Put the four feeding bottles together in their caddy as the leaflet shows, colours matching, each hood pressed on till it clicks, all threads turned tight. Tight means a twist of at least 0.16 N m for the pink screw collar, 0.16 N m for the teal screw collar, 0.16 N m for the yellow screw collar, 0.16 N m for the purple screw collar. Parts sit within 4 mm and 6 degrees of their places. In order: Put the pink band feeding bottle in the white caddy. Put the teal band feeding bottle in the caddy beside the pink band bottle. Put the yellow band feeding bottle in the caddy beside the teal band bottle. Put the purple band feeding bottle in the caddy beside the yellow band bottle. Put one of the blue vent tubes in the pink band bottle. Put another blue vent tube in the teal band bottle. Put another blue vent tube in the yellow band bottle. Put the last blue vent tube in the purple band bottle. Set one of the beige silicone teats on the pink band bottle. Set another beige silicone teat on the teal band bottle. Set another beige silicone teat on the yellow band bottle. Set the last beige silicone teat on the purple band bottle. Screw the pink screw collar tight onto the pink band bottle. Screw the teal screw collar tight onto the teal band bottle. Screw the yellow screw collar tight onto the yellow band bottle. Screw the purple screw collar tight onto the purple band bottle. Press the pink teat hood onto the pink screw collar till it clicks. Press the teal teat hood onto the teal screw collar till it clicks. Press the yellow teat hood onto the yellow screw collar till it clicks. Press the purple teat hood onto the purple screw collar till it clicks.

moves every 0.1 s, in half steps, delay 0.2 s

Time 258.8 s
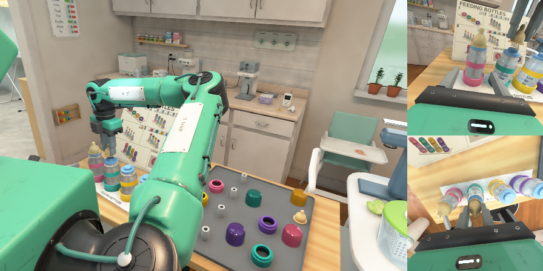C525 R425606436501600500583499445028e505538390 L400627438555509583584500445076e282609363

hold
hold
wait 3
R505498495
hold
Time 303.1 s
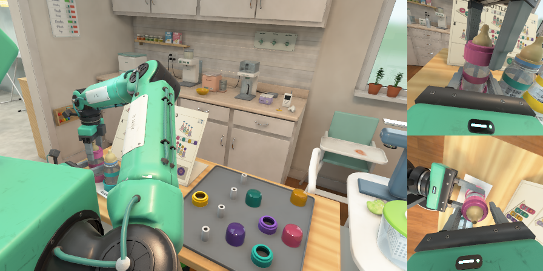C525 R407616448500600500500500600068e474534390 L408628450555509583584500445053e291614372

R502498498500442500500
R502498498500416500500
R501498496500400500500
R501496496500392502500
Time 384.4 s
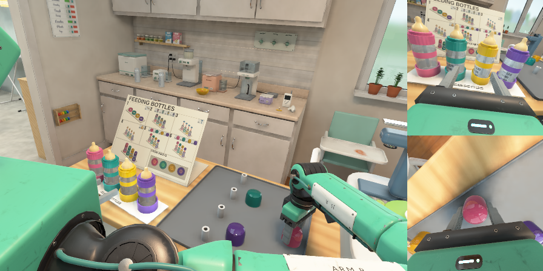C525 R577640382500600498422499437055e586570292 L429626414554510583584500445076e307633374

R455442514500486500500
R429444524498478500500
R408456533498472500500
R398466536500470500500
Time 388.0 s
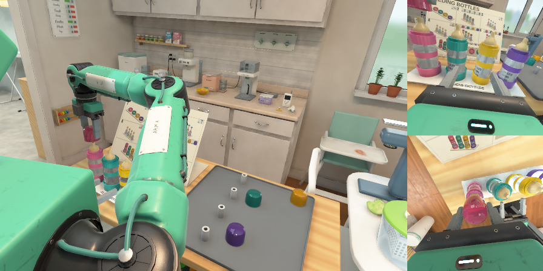C525 R406597448501600499583499445055e482543394 L429626414554510583584500445076e307633374

hold
hold
hold
hold
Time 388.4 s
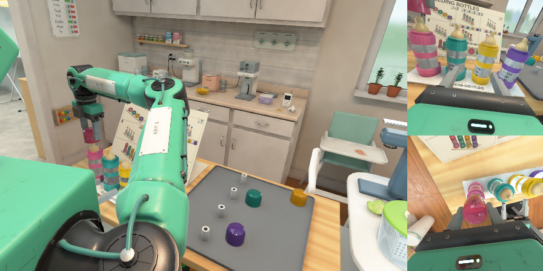C525 R406598448500600500584500445055e481544394 L429626414554510583584500445076e307633374

hold
hold
R506498497
R508498497
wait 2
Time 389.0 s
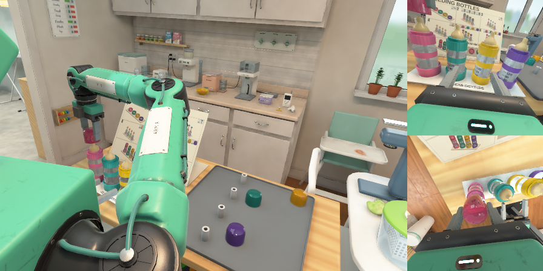C525 R406598448501600500584499445055e482544394 L429626414554510583584500445076e307633374

R501498496
hold
R502504498
R502512500
R502524500
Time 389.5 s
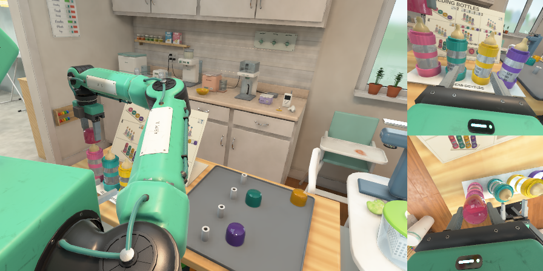C525 R407598448501600500584499445055e482544394 L429626414554510583584500445076e307633374

R502532498
R502528498500500500500
R502518498
R501508496
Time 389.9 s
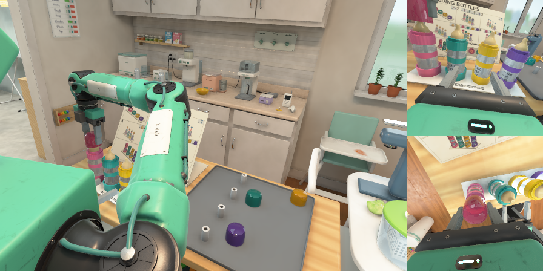C525 R407603448501600500584499445055e482546395 L429626414554510583584500445076e307633374

R501502496
hold
hold
hold
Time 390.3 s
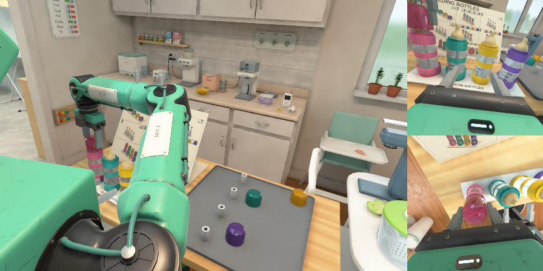C525 R407606448501600500584499445055e483548395 L429626414554510583584500445076e307633374

R502506498
R504514497
R504514497
R504510497
R504506497
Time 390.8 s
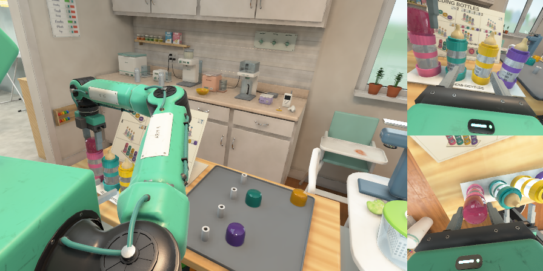C525 R407608448501600500584499445055e483549395 L429626414554510583584500445076e307633374

hold
R502504498
hold
hold
R502510498
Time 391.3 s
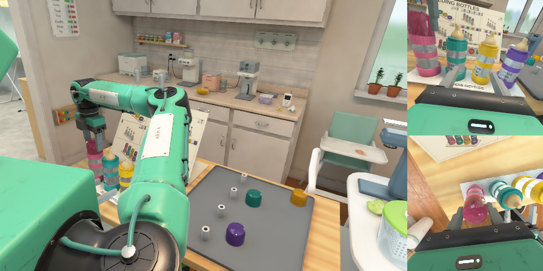C525 R407609448501600500584499445055e483549395 L429626414554510583584500445076e307633374

R502514498
R504520497
R504524497
R502524498
hold
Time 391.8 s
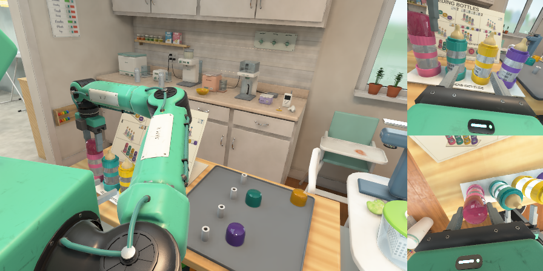C525 R407609448500600500584500445055e483550396 L429626414554510583584500445076e307633374

R502516498
R504508497
R504500497
R504492497
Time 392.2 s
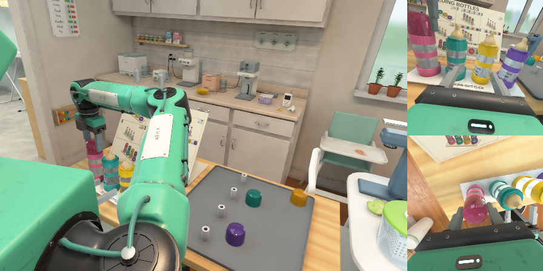C525 R407609448501600500584499445055e483550396 L429626414554510583584500445076e307633374

R501490496
R501490496
hold
hold
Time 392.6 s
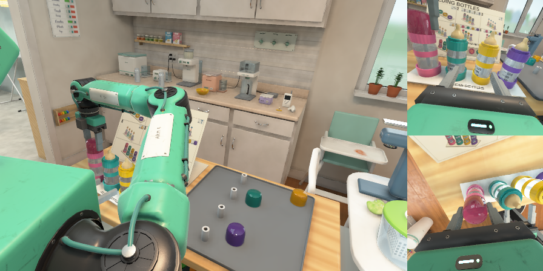C525 R407609448501600500584499445055e483549395 L429626414554510583584500445076e307633374

hold
R502502498
R502506498
hold
R502502498
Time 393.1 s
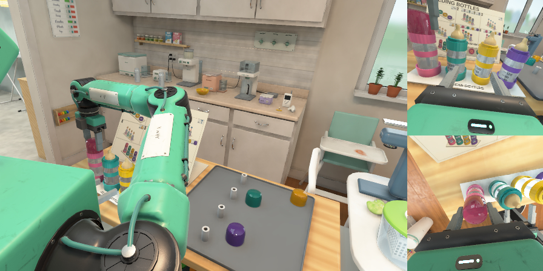C525 R407608448501600500584499445055e483549395 L429626414554510583584500445076e307633374

hold
hold
R502500498500500500515
hold
hold
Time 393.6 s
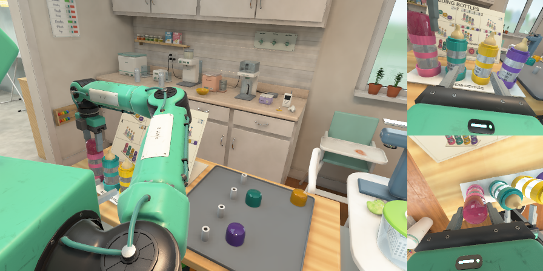C525 R407609448501600500584499445055e483550395 L429626414554510583584500445076e307633374

hold
R503488495
R503472495
R504446497e493472493
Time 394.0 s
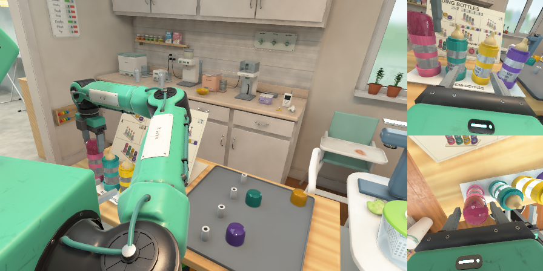C525 R407609448501600500584499445070e483550396 L429626414554510583584500445076e307633374

R506418497e490458489
R525418493
R557446488
R587480486
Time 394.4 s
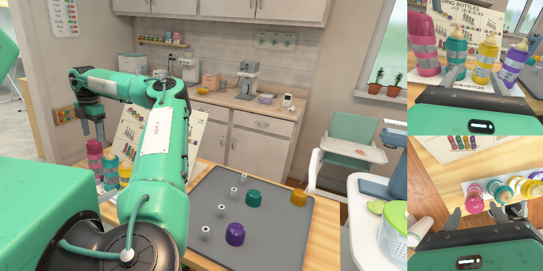C525 R407599448501600500584499445070e483544394 L429626414554510583584500445076e307633374

R605506484
R608520481
R608524479
R608524479e598508477
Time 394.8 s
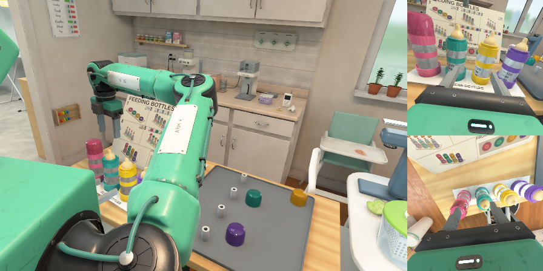C525 R427594445501600500584500445070e499540392 L429626414554510583584500445076e307633374

R608524481e595508471
R608524481e590512468
R610526481
R610524481
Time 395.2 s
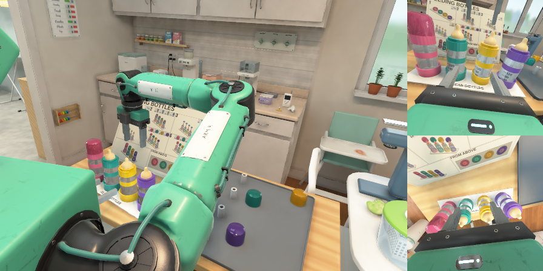C525 R450599441501600500584500445070e521541387 L429626414554510583584500445076e307633374

R608524481
R608524481
R608524481e572518452
R608522481e568514448
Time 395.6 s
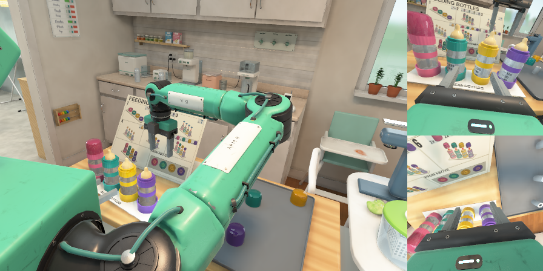C525 R473605437500600500584500445070e541545378 L429626414554510583584500445076e307633374

R606522482e563518447
R606524482e559522446
R606524482e555520444
R608524481
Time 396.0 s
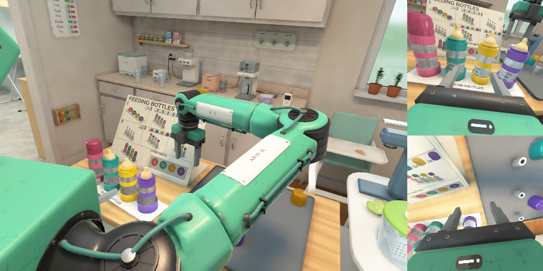C525 R497611433500600500584500445070e556549366 L429626414554510583584500445076e307633374

R606524482
R606524482
R607524484
R607524484e531516449
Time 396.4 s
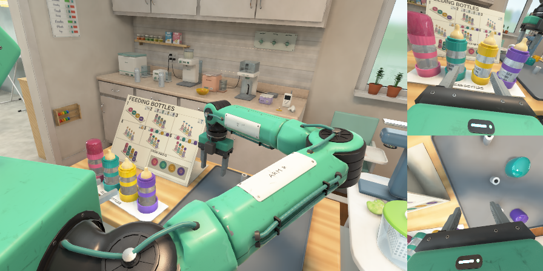C525 R520616429500600499584500445070e568554353 L429626414554510583584500445076e307633374

R606524482
R599524483
R583526485
R559526488
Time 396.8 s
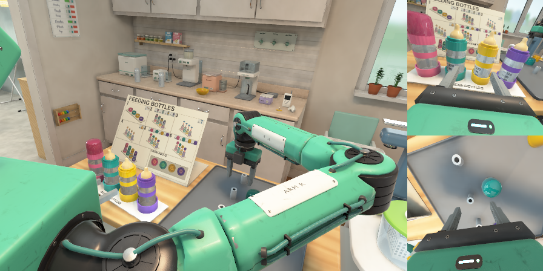C525 R544622426500600499584500445070e576558341 L429626414554510583584500445076e307633374

R535522493
R518514496
R504506497
hold
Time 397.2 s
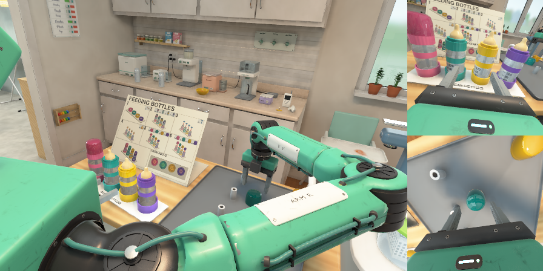C525 R555627424500600499584500445070e579562335 L429626414554510583584500445076e307633374

hold
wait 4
R494496499
hold
hold
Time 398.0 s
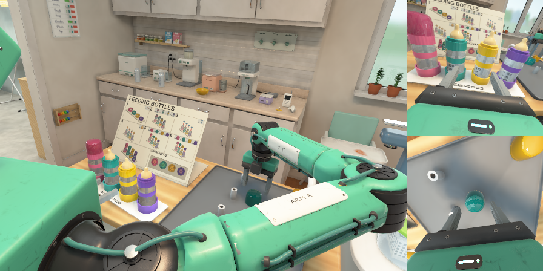C525 R556628423500600499584499445070e579562335 L429626414554510583584500445076e307633374

R498498500
hold
R498498498
R500506498
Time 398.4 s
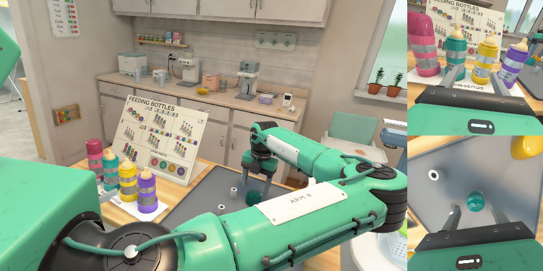C525 R555628424500600499584499445070e579562335 L429626414554510583584500445076e307633374

R504518499
R504534499
R502546498e497508508
R500542498
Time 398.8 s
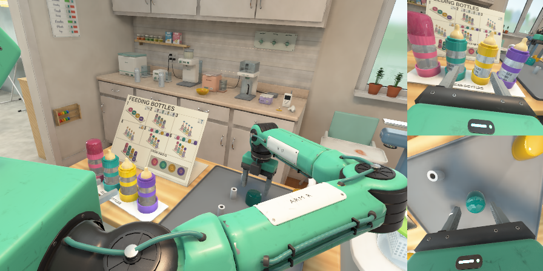C525 R555630424500600499584499445070e579563335 L429626414554510583584500445076e307633374

R498526498
R498514498
hold
hold
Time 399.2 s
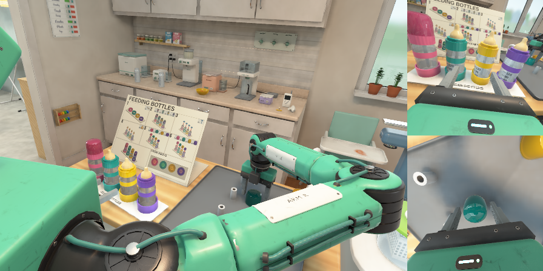C525 R556639424500600499584499445070e578565336 L429626414554510583584500445076e307633374

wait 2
R500498498500500500460
R498498498500500500460
R498498498500500500460
R498498498502500500490
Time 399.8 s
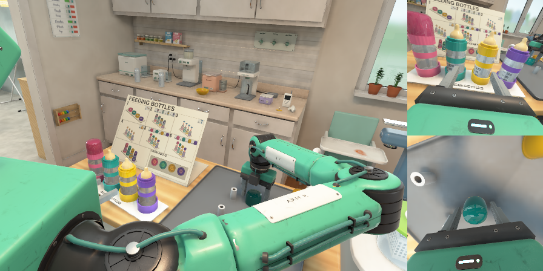C525 R556640424500600499584499445067e578565336 L429626414554510583584500445076e307633374

R498492498502500500490
R495476497500500500490
R488456498
R470434500
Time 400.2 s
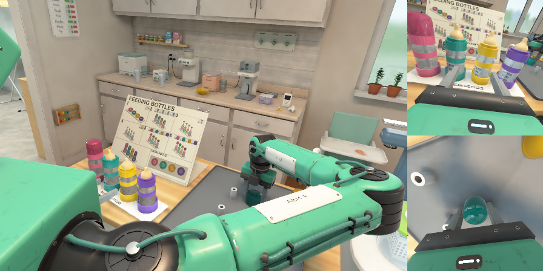C525 R556640424500600500584500445055e579565336 L429626414554510583584500445076e307633374

R450422503
R424430504
R404446507e477472541
R394458508e472472548
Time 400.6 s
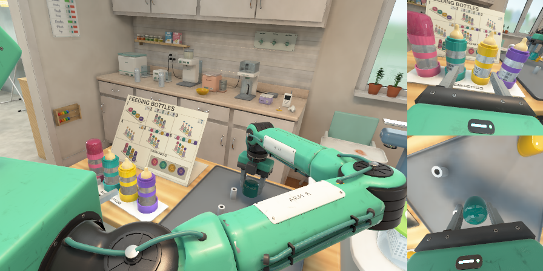C525 R550627424500600500584500445055e578561337 L429626414554510583584500445076e307633374

R392464507e469478553
R392466507e465476553
R392468507
R392468505
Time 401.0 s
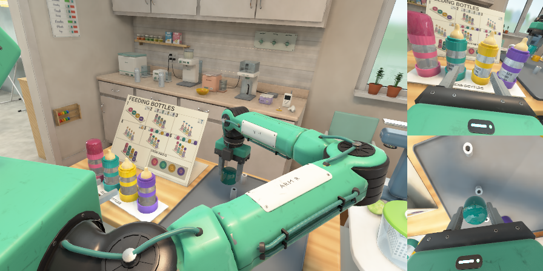C525 R532619426501600500584499445055e573556346 L429626414554510583584500445076e307633374

R392466507
R392466507
R394468506e443476558
R394468506e437472557
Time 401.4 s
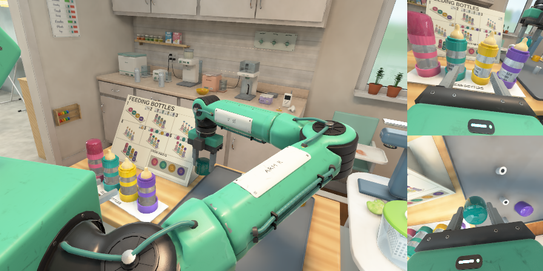C525 R506611429501600500584499445055e564551357 L429626414554510583584500445076e307633374

R392468507e433474556
R392468507e429478554
R394466506e426478550
R394468506
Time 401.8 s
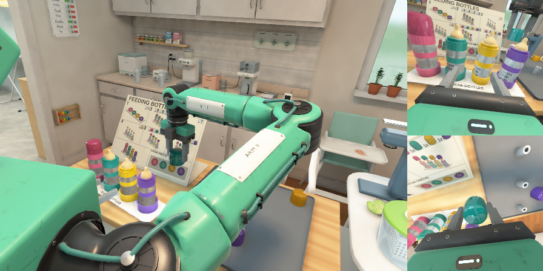C525 R482604431501600500584499445055e551545369 L429626414554510583584500445076e307633374

R394470506
R394472506
R392476507500500500500
R392480507e406486535
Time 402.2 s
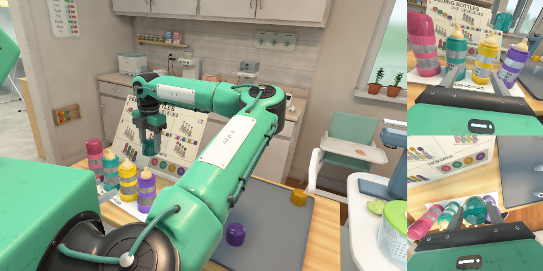C525 R459598433501600500584499445055e534540380 L429626414554510583584500445076e307633374

R396488506e407490531
R410498504e421500525
R432510501e438510520
R460518499e463512513
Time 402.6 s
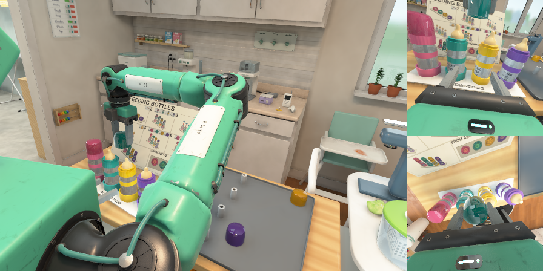C525 R436594435501600499583498445055e515537388 L429626414554510583584500445076e307633374

R484520498
R498512498
hold
hold
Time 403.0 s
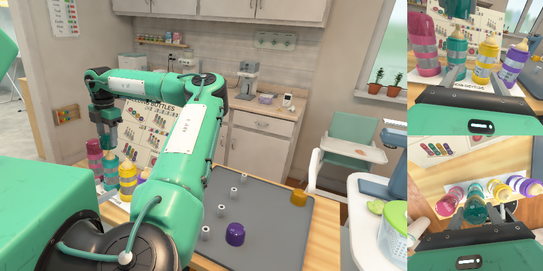C525 R425597436501600500583499445055e506539391 L429626414554510583584500445076e307633374

hold
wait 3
R504498497
R505498495
R505498495
